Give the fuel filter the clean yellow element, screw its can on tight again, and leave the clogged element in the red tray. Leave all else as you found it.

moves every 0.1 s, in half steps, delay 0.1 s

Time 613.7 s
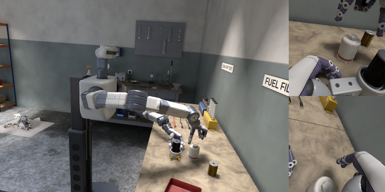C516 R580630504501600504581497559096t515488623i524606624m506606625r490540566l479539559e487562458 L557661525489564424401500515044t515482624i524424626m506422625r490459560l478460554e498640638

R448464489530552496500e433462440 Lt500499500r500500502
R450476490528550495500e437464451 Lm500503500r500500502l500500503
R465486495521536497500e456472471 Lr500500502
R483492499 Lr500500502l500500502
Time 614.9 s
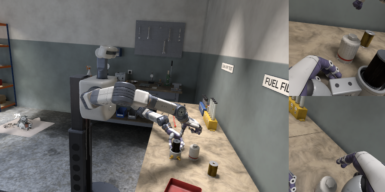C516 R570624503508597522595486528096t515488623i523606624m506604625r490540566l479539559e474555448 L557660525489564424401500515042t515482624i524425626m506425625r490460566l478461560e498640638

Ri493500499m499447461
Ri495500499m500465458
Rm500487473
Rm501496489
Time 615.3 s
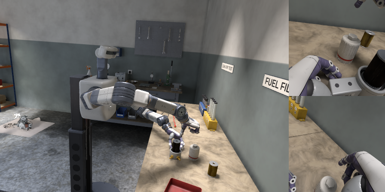C516 R570624503508597522595486528073t515488623i516605624m505546585r490540566l479539559e474555448 L557660525489564424401500515042t515482624i524425626m506425625r490460566l478461560e498640638

Rm501498493
Rm501500495
Rt500502501i500498501
R496500500504506500500t500517501i499481502
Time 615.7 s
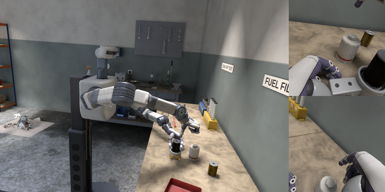C516 R570624503508597522595486528072t515488623i516605623m506544575r490540566l479539559e474555448 L557660525489564424401500515042t515482624i524425626m506425625r490460566l478461560e498640638

R487500499510518498500t500516501
R480500495514526498500t500512501i500486501
R476500495516528499500e482450511
R473500496516528499500t500509499i500500501e479472497
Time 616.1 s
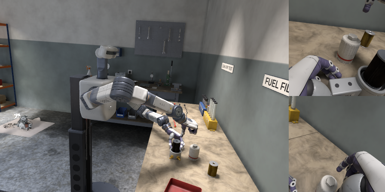C516 R568624503512596527597483516046t515504627i515587626m506544575r490540566l479539559e473550449 L557660525489564424401500515042t515482624i524425626m506425625r490460566l478461560e498640638

R470502499519532498500t500512498i500514500m500500499r500500499e468520463
R469502497521536497500t500496499i500509500r499500500e459568437
R468500492524540496500t500500499i500494499e454596428
R461500489527548495500i500491499
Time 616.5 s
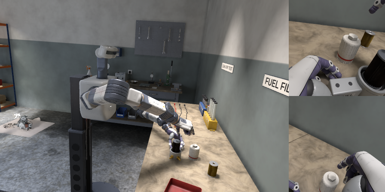C516 R563624503520592535598481493046t515509625i515596626m506544574r490540566l479539559e467552444 L557660525489564424401500515042t515482624i524425626m506425625r490460566l478461560e498640638

R453500492531558495500i500492499m500500501
R448502494536564493500t500503500i500501500r501500500
R447502495539566492500t500500501i500499500
R448508494539566492500t500502500i500496500m500500499e488540488
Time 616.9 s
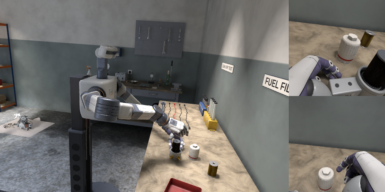C516 R554623501538582542587483454039t515511624i515587626m506544575r490540566l478539559e459568434 L557660525489564424401500515042t515482624i524425626m506425625r490460566l478461560e498640638

R449516496538566493500t501507500i501490500m500500497r500500498l500500498e505530498
R462534500536562494500t501512499i501487500r500500497l501500497
R479554508530552496500t500498500i500501500m500500501r500500501l500500501
R499564513519534498500i499505500l500500502e547556522
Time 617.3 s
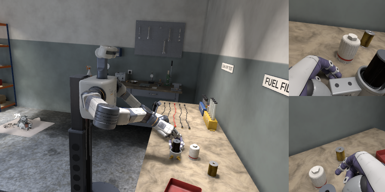C516 R546628501561568540557497418026t516519624i516576626m506544572r490540564l479539558e461578434 L557660525489565424401500515042t515482624i524425626m506425625r490460566l478461560e498640638

R517562516509516500500r500500502e538560522
R526554516e528560520
R528546515e521552516
R521536512500500500500e514544513
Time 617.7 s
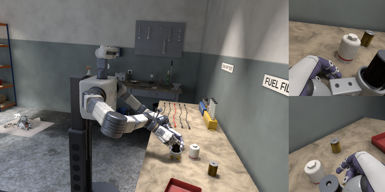C516 R550638503564567538551500414037t515511625i515583626m506544574r490540566l478539560e466586437 L557660525489564424401500515042t515482624i524425626m506425625r490460566l478461560e498640638

R514524509t500504500i500498500e508536510
R508512506t500514500i500488500
hold
Rt500506500
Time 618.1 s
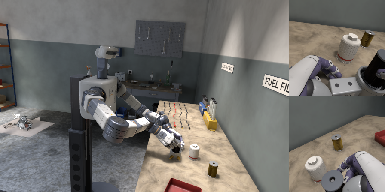C516 R552642505564567538551500414026t515519625i515576626m506544574r490540566l478539560e468593439 L557660525489564424401500515042t515482624i524425626m506425625r490460566l478461560e498640638

Rt500502499i501496499m500500499r500500499
Rt500507498i501491498m500500497r500500497l501500498
Rt501512497i502489497
Ri501490498m500500497r500500497l501500497
Rt501514498i502487498m500500497r500500497
Ri501487498m500500497l500500498
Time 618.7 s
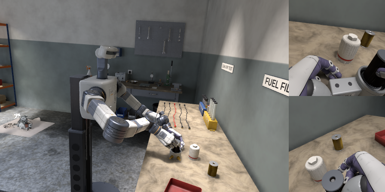C516 R552642505564567538551500414024t515520624i515574625m506544571r490540563l479539557e469593439 L557660525489564424401500515042t515482624i524425626m506425625r490460566l478461560e498640638

Rm500500497r500500497l500500498
Rm500500497r500500497l500500498
R500494500
R500476500m500500497r500501497l500501498
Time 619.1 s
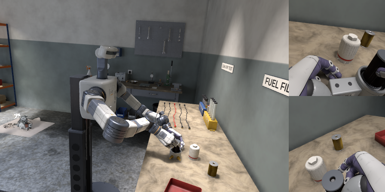C516 R552642505564567538551500414024t515520624i515574625m506544567r491540559l479540554e469593439 L557660525489564424401500515042t515482624i524425626m506425625r490460566l478461560e498640638

R500454500
R500434500
R498424499m500501498r499501499l500501498e497464497
R499420497e494460493
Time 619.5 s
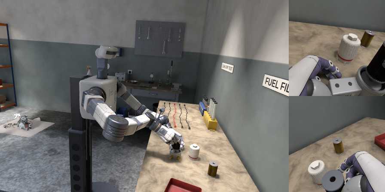C516 R552633505564567538551500414024t515520624i515574625m507544564r491541557l479541553e468589438 L557660525489564424401500515042t515482624i524425626m506425625r490460566l478461560e498640638

R500422491500502500500e493458492
R497438468500506500500r500502499
R494456440500512500500
R493480411500518500500
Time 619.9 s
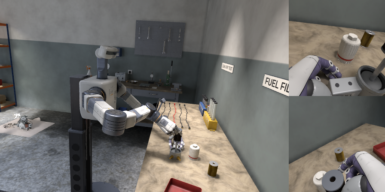C516 R552621503565567537549500413025t515520624i515574625m506545563r490542556l478541551e466583437 L557660525489564424401500515042t515482624i524425626m506425625r490460566l478461560e498640638

R490496392500520500500e435496468
R490504383500522500500e431498468
R489506380500524500500e432496471
R490508383500524500500
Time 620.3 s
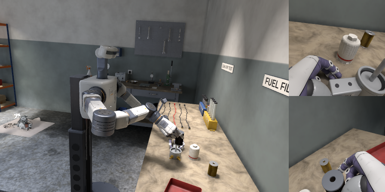C516 R551618484569567529538500408025t515520624i515574625m506545563r490543556l478541551e455582431 L557660525489564424401500515042t515482624i524425626m506425625r490460566l478461560e498640638

R490506383500524500500
R491508381500522500500
R491510381500522500500
R490514383498524499500
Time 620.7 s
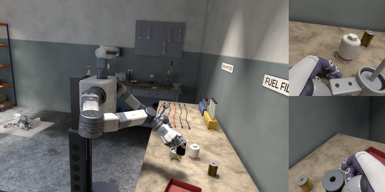C516 R549620458572567517522501403025t515520624i515574625m506545563r490543556l478541551e441583426 L557660525489564424401500515042t515482624i524425626m506425625r490460566l478461560e498640638

R491520390498524499500e467498491
R491528399500522500500
R493532404500520500500
R493540411500520500500
